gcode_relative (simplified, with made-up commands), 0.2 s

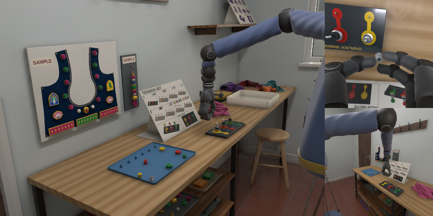R 761 -425 95, 0 0 -100, -6 100 1, 7, tips 0 -17 159, 15 16 161, -15 7 159. Camera 3 915 581, 61 -75 -26, -78 -62 -4

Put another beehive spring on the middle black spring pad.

G91 G1 X-9.4 Y-45.7 Z-0.2 A-0.4 B0.0 C-0.8 S0.0
